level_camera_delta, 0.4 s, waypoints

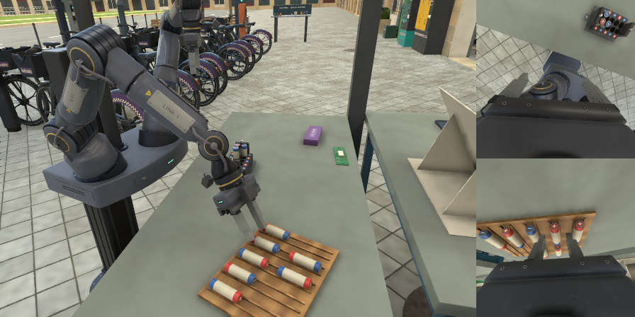R 22 480 570, 40 87 -29, 58 0 81, 40. L -165 206 1157, 0 100 0, 0 0 -100, 110. Base. Camera 529, -2 45 89, 100 4 0

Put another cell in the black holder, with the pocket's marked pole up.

R499520501500499500460 B500500500
